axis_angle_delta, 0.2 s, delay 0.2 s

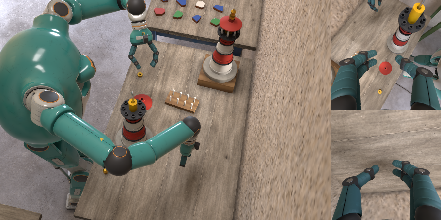R 530 -307 133, 0 0 -100, 37 93 0, 30, tips 0 -24 145, 12 23 146, -12 23 147. L 391 34 321, 12 -55 -82, -98 -20 -1, 41, tips 0 30 145, 12 -29 147, -12 -29 146. Base. Camera 326 -1026 1504, 9 57 -82, 100 -9 4

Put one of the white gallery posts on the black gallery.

right position: 0.0 0.0 0.0; gripper: 2.9; thumb: 0.0 0.0 0.0; index: 0.0 0.0 0.0; middle: 0.0 0.0 0.0
left position: 0.9 1.6 -0.7; rotation: 0.77 -0.46 0.44 0.2; gripper: 4.1; thumb: 0.0 0.0 0.0; index: 0.0 0.1 0.0; middle: 0.0 0.0 0.0
base: 0.0 0.0 0.0
